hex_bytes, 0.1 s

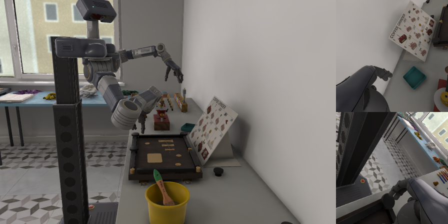R -149 450 1287, 0 100 1, -68 -1 74, 60, tips 15 9 124, 24 84 125, 6 84 125, -10 40 66, -21 39 60. L 40 247 1728, 0 100 -1, -82 0 57, 96, tips 15 12 123, 24 -106 124, 6 -107 125, -10 -41 66, -22 -39 60. Base. Camera 555, 1 26 96, 100 -2 0

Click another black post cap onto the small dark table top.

7E669D7728027FA9DE5EC8008008008008008008008008008008008008008008008087FF7FC800800800000800800800800800800800800800800800800800800800800800800
